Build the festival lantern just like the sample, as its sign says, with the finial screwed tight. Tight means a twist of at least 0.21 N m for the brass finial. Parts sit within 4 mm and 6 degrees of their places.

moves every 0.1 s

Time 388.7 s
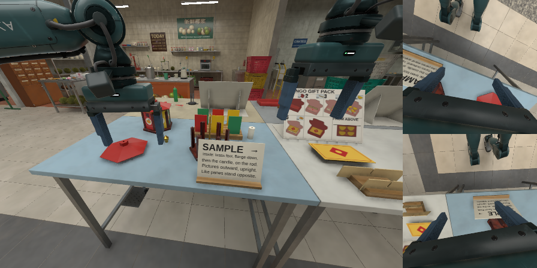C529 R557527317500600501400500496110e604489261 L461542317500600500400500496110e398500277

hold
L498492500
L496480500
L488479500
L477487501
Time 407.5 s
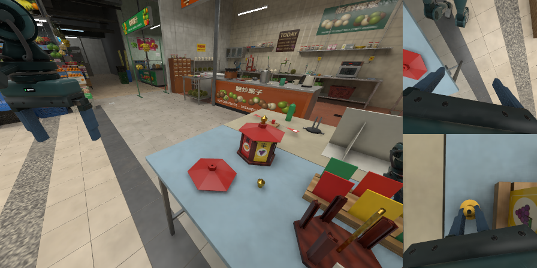C529 R676613320527595481443500418022e618528279 L422540319500600500400500496110e379511263

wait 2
R500498500 L500498500
R500492500e500492500 L500491500e500492500
R500483500e500484500 L500483500e500483500
R500476500e500478499 L500477500e500479501
R500475500e500477499 L500476500e501478501
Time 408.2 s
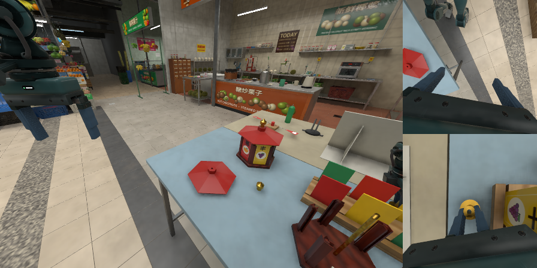C529 R676612320527595482443500418022e618527279 L422539319500600500400500496110e379511263

R500478500e500479500 L500479500e500479500
R500480500e500480500 L500481500e500480500
R500484500e500482501 L500485500e499482499
R500492500e500490502 L500493500e498489499
hold
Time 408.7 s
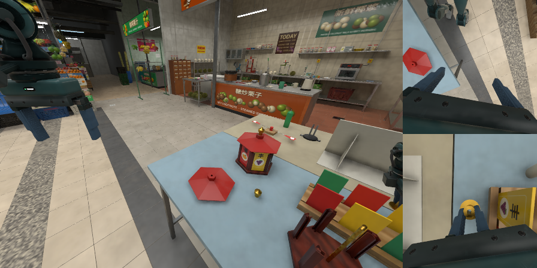C529 R676613320527595482443500418022e618528279 L422541319500600500400500496110e379511263

R500500500
hold
hold
R496484499500493500500
R491469498500484500500
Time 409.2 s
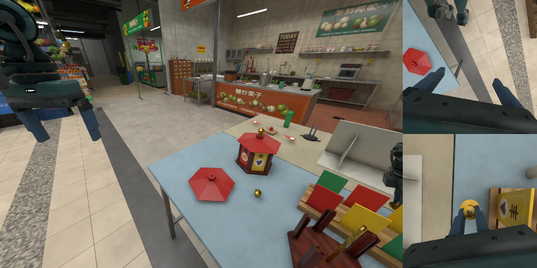C529 R675611320528595483447500415022e618525277 L422541319500600500400500496110e379511263

R485459497500474500500e496452476 L499499499
R482456495500468499500e491448473
R479458495500462499500e494454463
R475466494499455500500e499465454
R471475493499449500500e503477449
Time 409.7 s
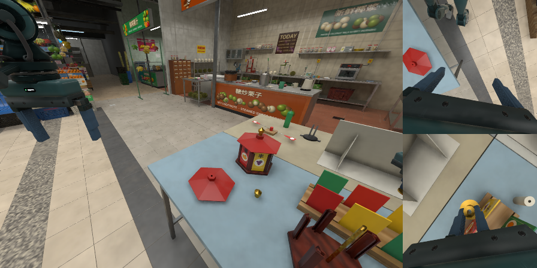C529 R666592318533594500501500400022e616501259 L422541319500600500400500496110e379511263

R468484492500446500500e507489447
R466489492500446501500
R465491492500445501500
R464491492500444500500
R464491491500444500500
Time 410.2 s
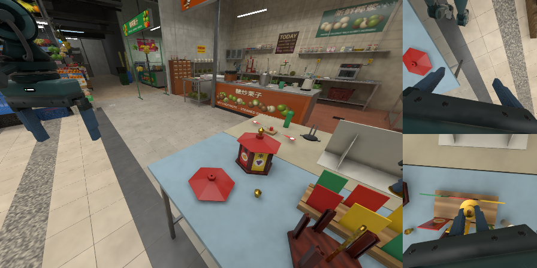C529 R645584314514594530591500459022e621502231 L422540319500600500400500496110e379511263

R463490490499445500500
R463491489499445500500
R463491488500443501500
R463490487500443501500
R464490486500444501500
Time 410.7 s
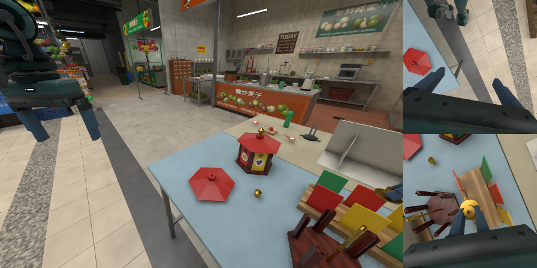C529 R625579308482595527581499559022e626514220 L422540319500600500400500496110e379511263

R464490485499444501500
R465491484499443501500
R466491484499444501500
R467491484499444500500e507514521
R469491484500445500500
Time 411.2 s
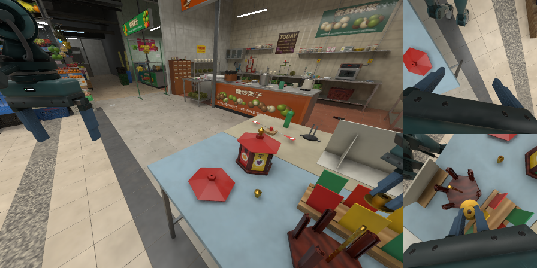C529 R608575301468595500499500600022e630523227 L422540319500600500400500496110e379511263

R474493486499451501500
R481497490499464501500
R488500494499477501500
R495500497500491500500
R499499499500498500500
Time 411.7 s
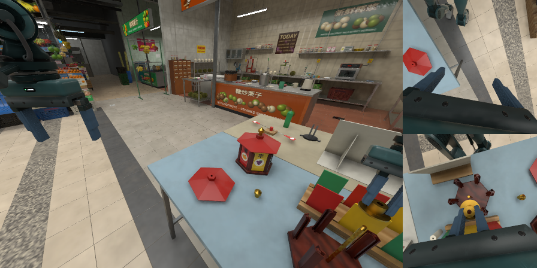C529 R597573295476595479435500576022e633533236 L422540319500600500400500496110e379511263

hold
hold
hold
hold
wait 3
R495504496
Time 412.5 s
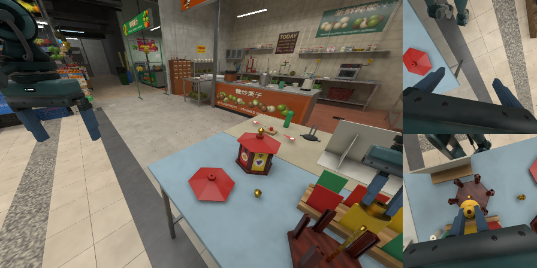C529 R597573295476595478435500576022e633533236 L422540319500600500400500496110e379511263

R489509491
R486511489
R487510490501500500500
R492510494
R497509497
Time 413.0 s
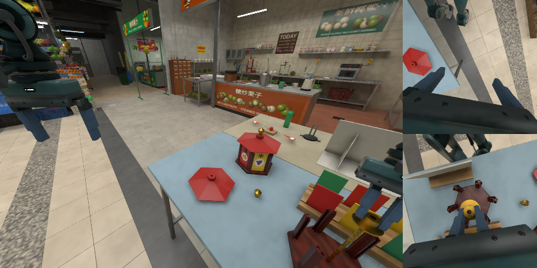C529 R591578290476595479435500576022e632528232 L422540319500600500400500496110e379511263

R500508499
R500507500
R500504500
hold
hold
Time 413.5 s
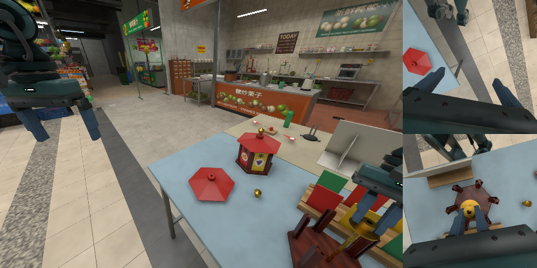C529 R591581290476595479435500576022e632528232 L422540319500600500400500496110e379511263

R500513500
R500528500
R500538500
R500542501
R500544501
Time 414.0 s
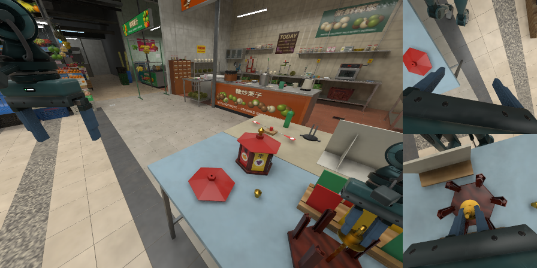C529 R591597290475595479434500575022e632530234 L422540319500600500400500496110e379511263

R501544500500501500500
R501545500
R501544500
R500538500
R500529500
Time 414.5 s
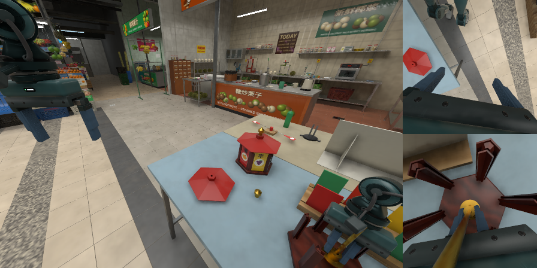C529 R591620290475594479435500576022e633538239 L422540319500600500400500496110e379511263

R500520500
R500512500
R501506500
hold
hold
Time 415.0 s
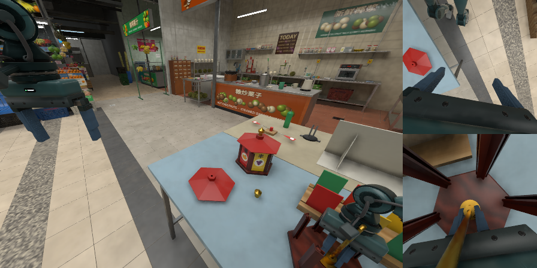C529 R591625290475595479435499576022e633541240 L422541319500600500400500496110e379511263

hold
R501506500500500500511
L501500501
hold
hold
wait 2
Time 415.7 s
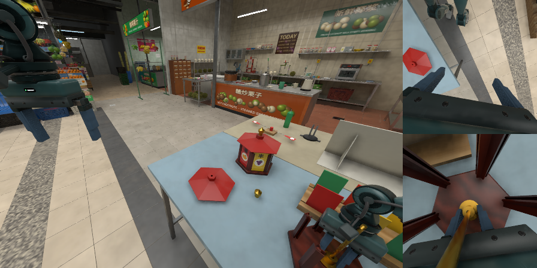C529 R591626290475595480435499576032e633541240 L422541319500600500400500496110e379511263

R500488499
R500471499
R500452500
R500441500
R499437500
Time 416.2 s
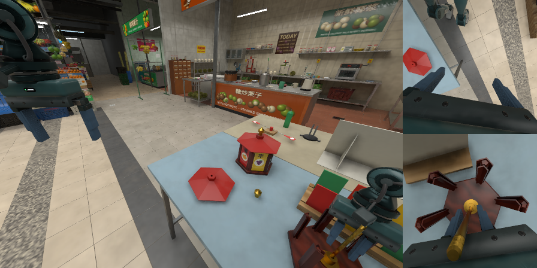C529 R591611290475595480435499576033e633532236 L422540319500600500400500496110e379511263

R499438499
R501440500
R505447502500500500503
R515463508
R527480513499499501503
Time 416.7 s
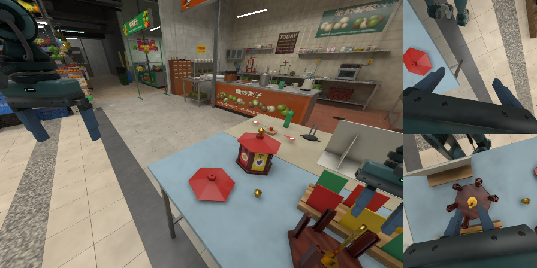C529 R594579292476595480435499576036e632527232 L422541319500600500400500496110e379511263

R542496517
R553507518500500500503
R557512513
R558514506500500500504
R557515496
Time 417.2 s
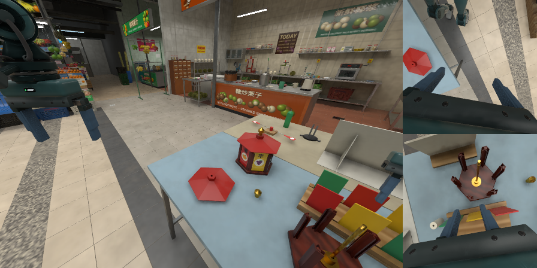C529 R621581299474594479435499576045e632531235 L422541319500600500400500496110e379511263

R556515488500500499504
R553514479
R550514471500500499503
R546515463
R542518458
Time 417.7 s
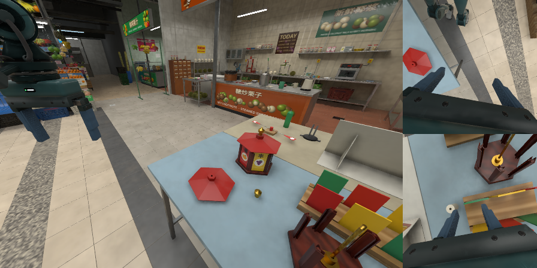C529 R649589285474594479435499576052e631525230 L422541319500600500400500496110e379511263

R532527463500501499500
R522535471
R512535482
R506529491
R502517497
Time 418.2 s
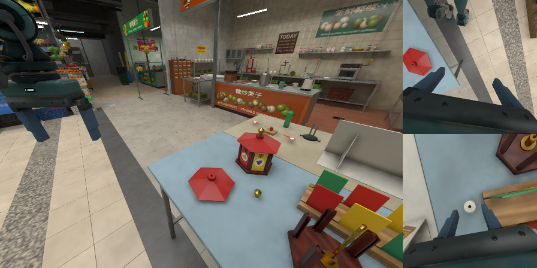C529 R659604272475594479435500576052e631525228 L422541319500600500400500496110e379511263

hold
hold
hold
hold
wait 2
R499510498500500500497
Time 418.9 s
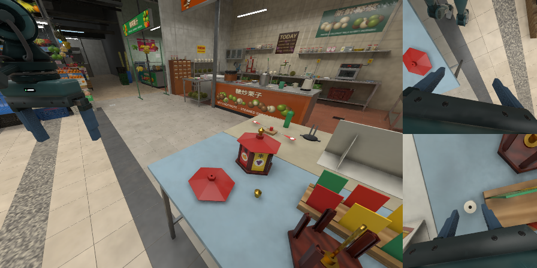C529 R660607272475595479435500576052e631526228 L422541319500600500400500496110e379511263

R498520497500499500496
R498524498
R500522500
R500519500
R500516500
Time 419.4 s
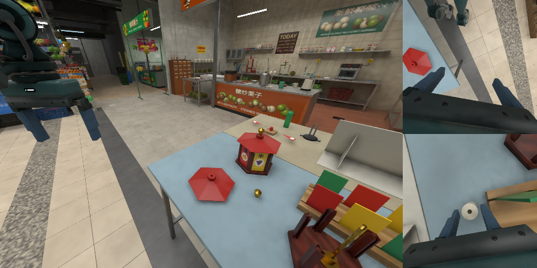C529 R659619271475594479435500576048e632530230 L422541319500600500400500496110e379511263

R500510500500501500497
hold
hold
R500500500500500500460
R500500500500500500460
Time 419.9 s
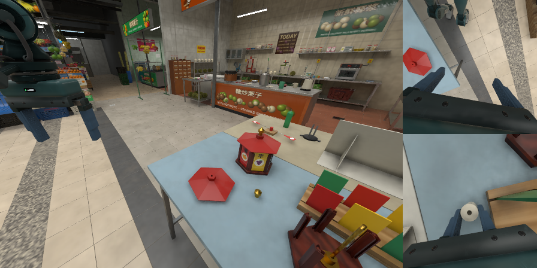C529 R659621271475594479435500576033e632531231 L422541319500600500400500496110e379511263

R500500500500500500464
hold
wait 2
R500486500
R499470501
R498455504
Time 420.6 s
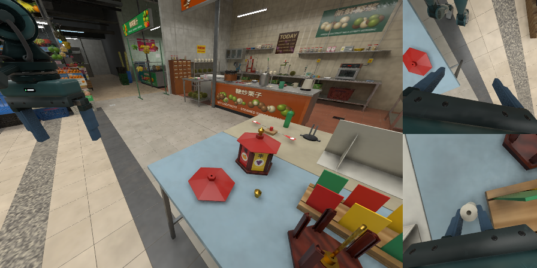C529 R659614271475595479435500576032e631528229 L422541319500600500400500496110e379511263

R496447507500499500500
R494444511
R491445516
R487451522e500499503
R482458528
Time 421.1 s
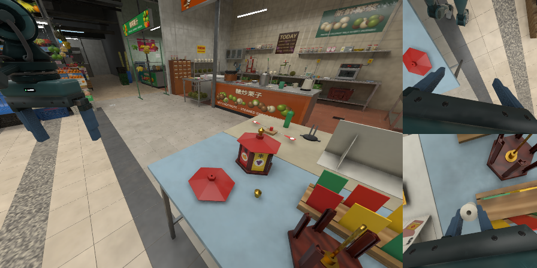C529 R655585278476595479435500576032e630521227 L422541319500600500400500496110e379511263

R473470535
R466479538e504511520
R460484536e501501521
R455486530e496485518
R451486522e493478512
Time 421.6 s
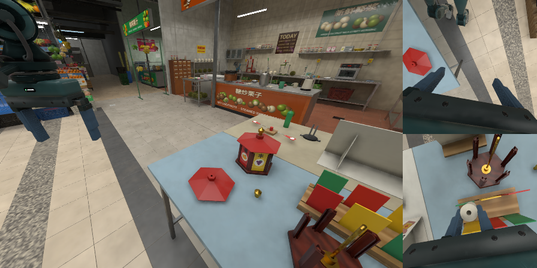C529 R636573297476595478435501576032e630522236 L422540319500600500400500496110e379511263

R448486515500500501500e494483507
R447486506e496488500
R445487498e496488495
R445488490
R448492485
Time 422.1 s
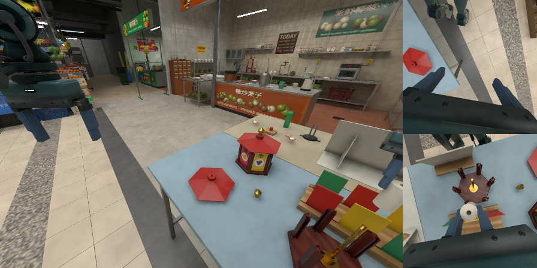C529 R608566299476595478435501576032e627514236 L422541319500600500400500496110e379511263

R459500486
R473507489
R487507494
R496503498
R499500500500500500500
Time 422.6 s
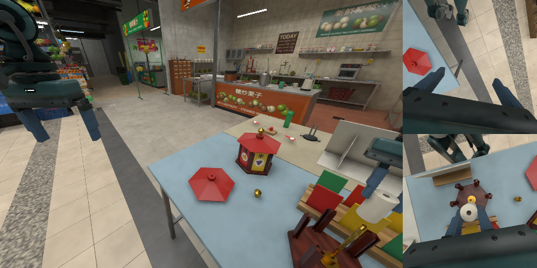C529 R595567294475594479435500576032e627514233 L422541319500600500400500496110e379511263

hold
hold
hold
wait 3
R495502494
R491505488e498496490
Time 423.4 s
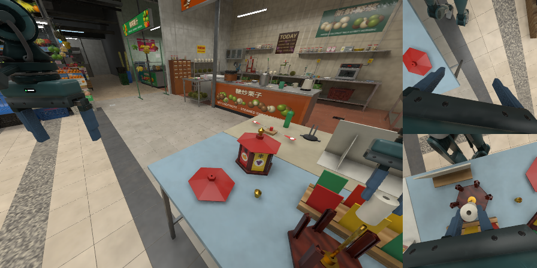C529 R593568293475595479435500576032e627513233 L422541319500600500400500496110e379511263

R493507489
R496508494
R499508498
R500507500
R500505500
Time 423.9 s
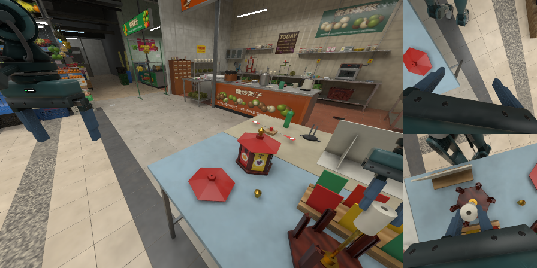C529 R592572290475594479435500576032e627513230 L422541319500600500400500496110e379511263

R500502500
hold
hold
R500515500
R500531500
R501547500
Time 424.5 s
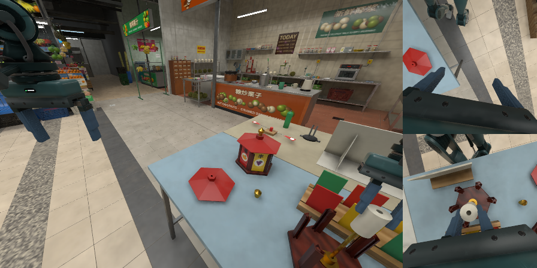C529 R592578291475594479435500576032e628515232 L422541319500600500400500496110e379512263

R501550501
R500547500
R500546500
R501541500
R501534500
